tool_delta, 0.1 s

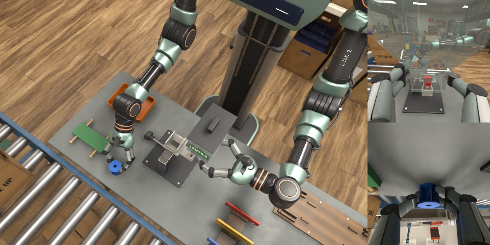R -197 901 291, -20 77 -61, 95 0 -31, 22, tips 0 -20 145, 12 21 147, -12 18 146. L 107 704 278, -82 14 55, 56 0 83, 55, tips 0 36 145, 12 -36 147, -12 -36 147. Base. Camera 1725, 4 88 46, 100 -5 0

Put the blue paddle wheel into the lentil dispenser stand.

R488499486499504508484t500514494i500488496m500493498 L500500500500500500485t500477494i500519497m500519497 B500500500
